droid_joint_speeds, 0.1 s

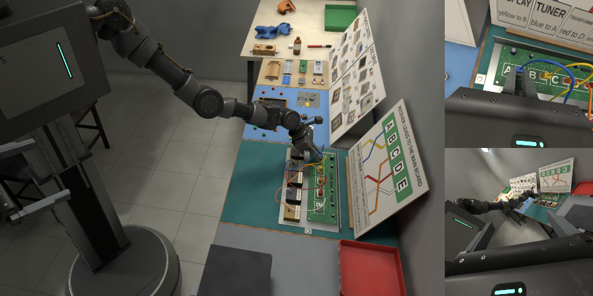R joints 58 45 -27 116 -64 30 -81, 463 -132 1360, -5 96 -26, 92 -5 -39, 110. L joints 35 20 63 38 0 -39 -38, 560 714 850, 53 33 -78, 53 -85 0, 14. Torso joints 922. Base. Camera 989 -196 1779, -53 51 -68, 72 70 -5

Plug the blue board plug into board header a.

[0.02, -0.02, -0.02, -0.02, -0.01, -0.02, -0.01, 0.00, 0.04, 0.10, -0.01, -0.29, -0.01, 0.17, 0.00, 1.00, -0.001, 0.000, 0.000, 0.00]
